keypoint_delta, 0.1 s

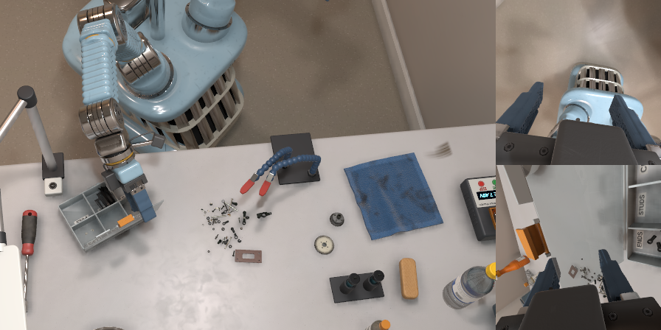R -81 1298 527, 38 74 -55, -42 67 61, 56. L 384 1303 1204, 0 100 0, -59 0 -81, 94. Camera 1429, 10 89 44, 99 -11 0

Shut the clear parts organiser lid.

R489497515499503504502497498 L500500501500500499500500499
